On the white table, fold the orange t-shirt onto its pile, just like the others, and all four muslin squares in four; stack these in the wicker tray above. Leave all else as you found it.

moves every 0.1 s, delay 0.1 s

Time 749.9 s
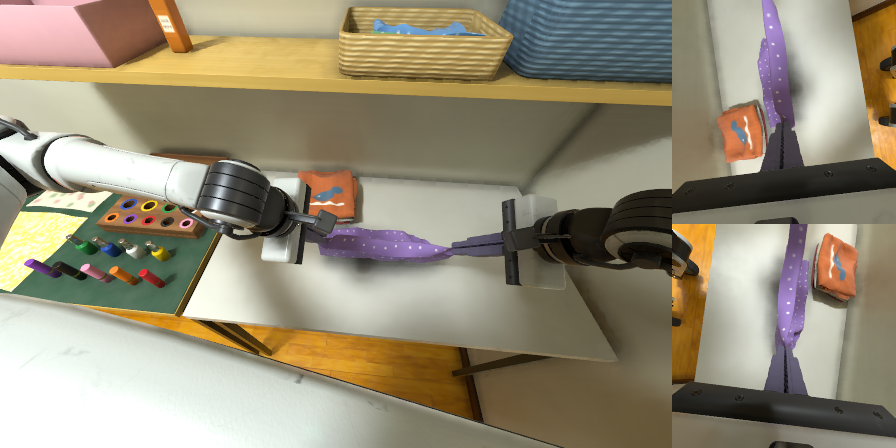C552 R566607309481587546511456589003e633552225 L494607317529587539489543411002e401545304 E514552

R498524476490499501500 L498524476490500501500
R497525476490499501500 L497524476491500501500
R497524476491500501500 L497523475491500501500
R497523474492500500500 L497523474491500501500
R498523474492500500500 L497523474491500501500
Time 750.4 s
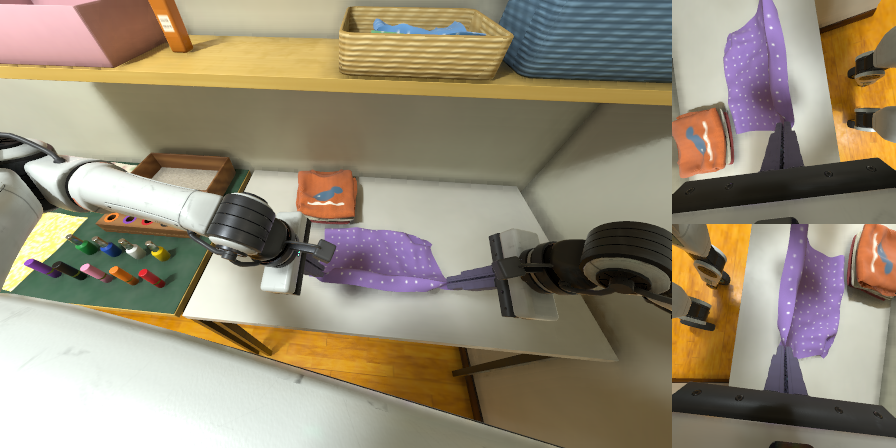C552 R565620295479593529511473596003e633555223 L493620303527593523489527404002e401551303 E514552

R498523475491500501500 L498523474492500501500
R498523475491500501500 L498522475492500501500e502510499
R498521475492500501500 L497521476492500501500e501509498
R498519476493500501500 L497519476493500500500e500509497
R497518477494500500500 L497517477494500500500e501510497
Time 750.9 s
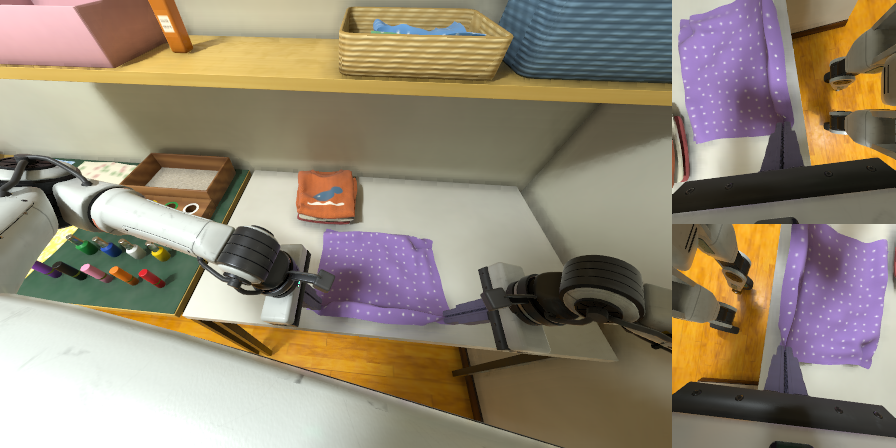C552 R563634279477596513511489599003e633558220 L491634288525597507489510401002e402558302 E514552

R497516478494500500500 L498516478494500501500
R498514479494500501500 L498515479494500501500
R499511484496500501500 L498511483495500500500
R499508489497500500500 L499507489497500500500
L499503495
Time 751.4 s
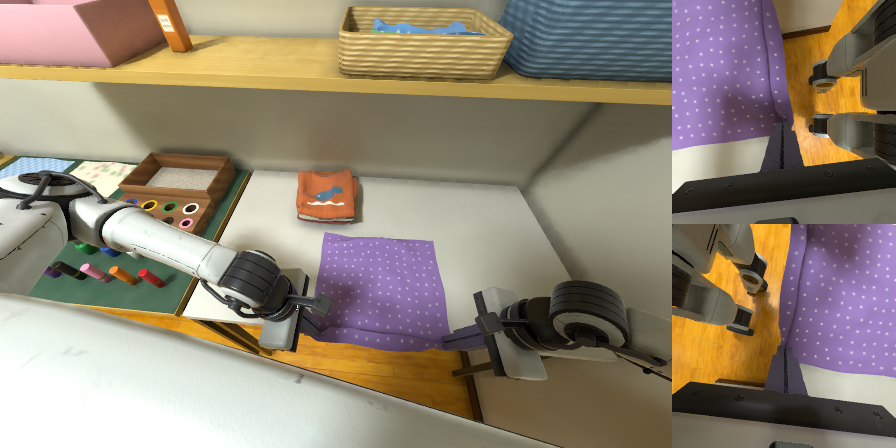C552 R562641269476597504511498599003e633559217 L490641277524597497489500401002e403563301 E514552

hold
R500500500 L500500500
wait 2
L500500499
R499500499500500500514 L500500499500500500514
R499500498500500500511 L500500498500500500511
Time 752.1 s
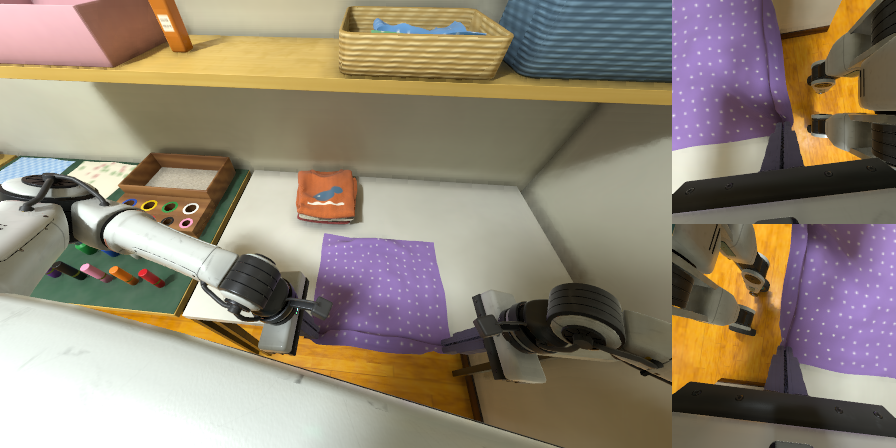C552 R562642268476597503511499599003e632560217 L490642276524597497489500401002e403564300 E514552

R500500498500500500519 L500500498500500500519
R501499499 L500499499
R500498499500500500517 L499498499500500500526
R501495499 L499496499
R502493500500500500508 L499493500500500500524
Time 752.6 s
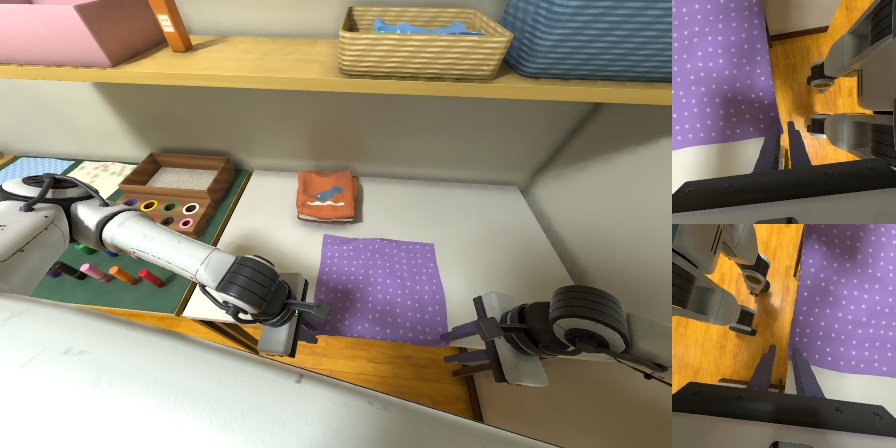C552 R561642267476597503511499599031e633559217 L489641275524597497489500401015e403564300 E514552

R502490502 L498489503
R502486505500500500508 L498486506500500501508
R503482509 L499482510
R503480515500500500505e501491509 L500481515500500501506
R503486519 L500486519
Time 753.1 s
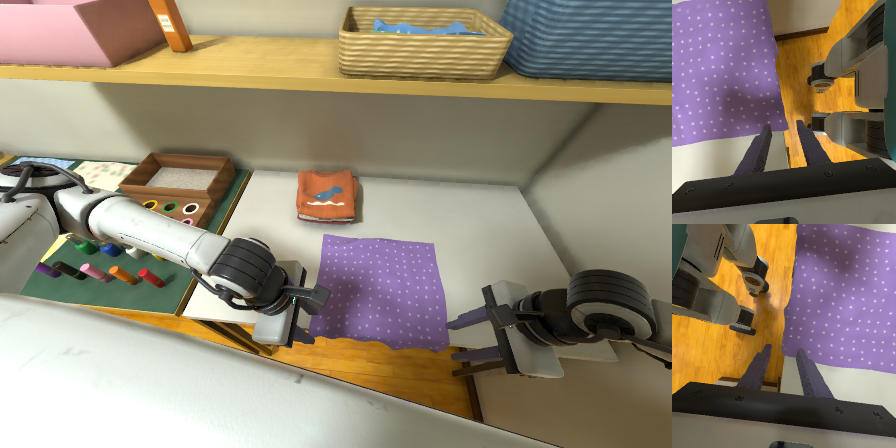C552 R563634270476597504512499599052e633557217 L489633279523597497489500401053e401560301 E514552

R504492522 L501492522500500501500
R504497526 L502497526
R504500530 L503500531500500501500
R504502536 L503503537e503492504
R505503539500500500500 L503503539
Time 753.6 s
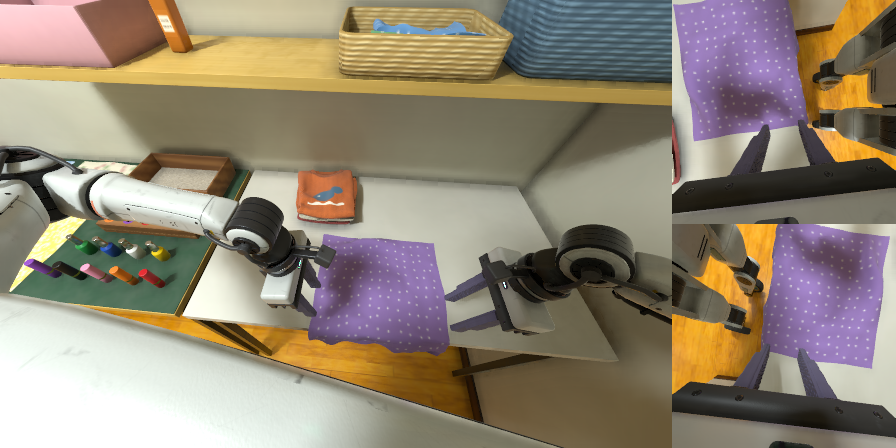C552 R565631283476597503511500599052e632557225 L490631291522598497489499401053e401555302 E514552

R504503533 L503503532500500501500
R503502523 L503502523
R502501512 L501501512501500500500
L500501504
hold
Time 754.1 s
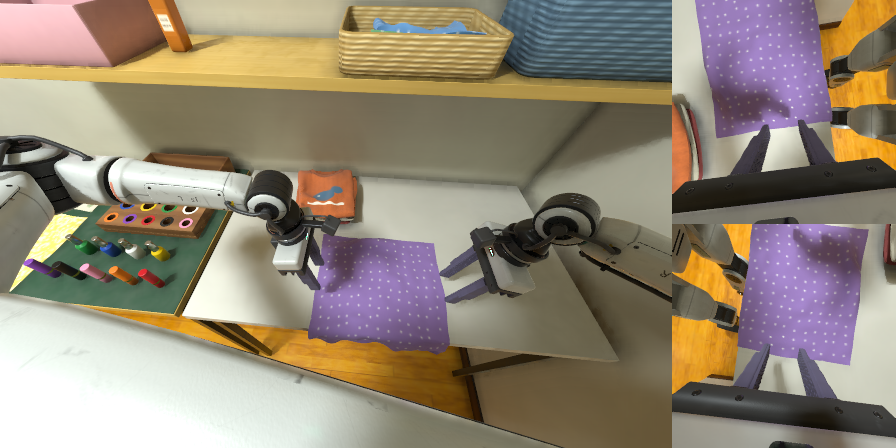C552 R567632297476597502511500599052e628559235 L491632306521598497488499401053e403553304 E514552

hold
hold
hold
hold
R500501499
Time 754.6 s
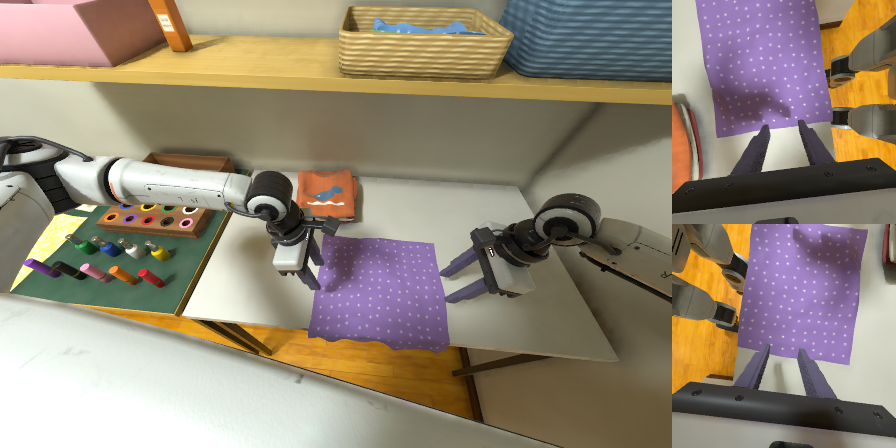C552 R567632298476597503511500599052e628559235 L491632306521598497488500401053e403553304 E514552

hold
hold
hold
R501507499 L500507499
R502515497 L501515499
R503521496 L502521498
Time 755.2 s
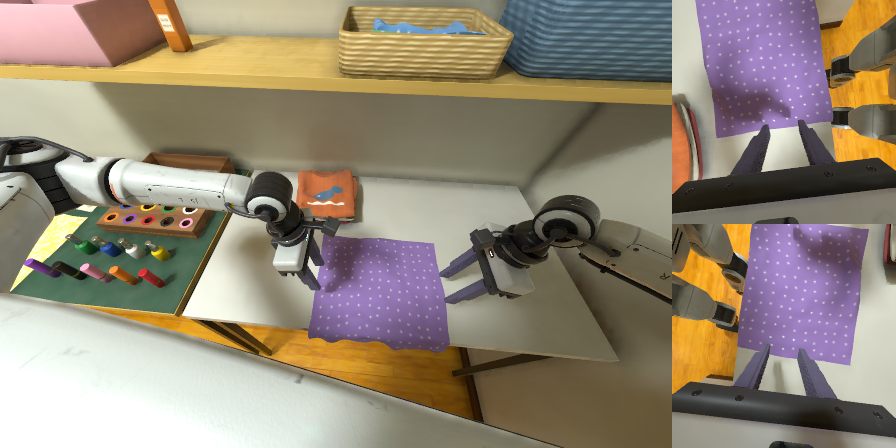C552 R567633297476597503511500599052e628560235 L491633306521598497489500401053e403554304 E514552

R503523496 L502523498
R502520497 L501520498
R501515499 L500515499
R500512500 L500511500
R500510500 L500509500
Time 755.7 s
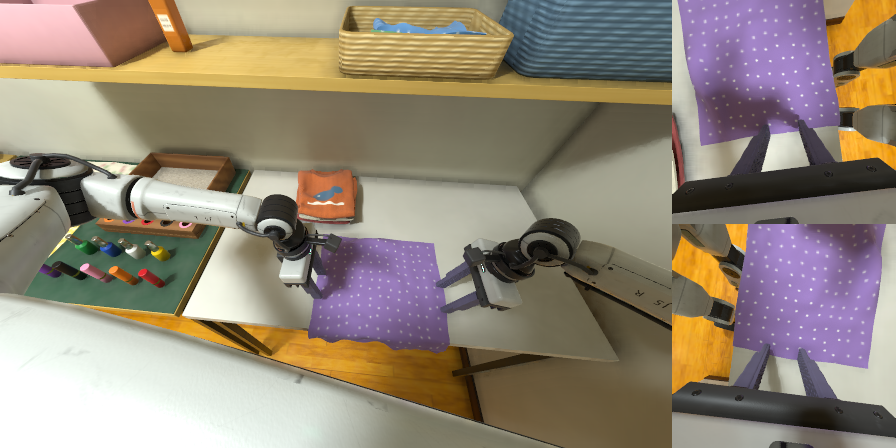C552 R568644296476597503511500599052e627563233 L492644305521598497489500401053e405559304 E514552

R500506500 L500506500
R500502500
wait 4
R500502500500500500493 L500502500500500500492
hold
hold
R500502500500500500504
